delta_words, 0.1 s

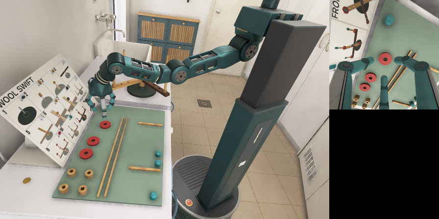R -216 533 687, 1 100 0, 99 -1 -12, 56, tips 0 -36 153, 32 18 152, -31 18 153. Base. Camera 621, 7 58 81, 99 -12 0

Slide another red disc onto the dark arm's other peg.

R right 6 down 16 near 10 ccw 1t500500500i500500500m500500500 B500500500
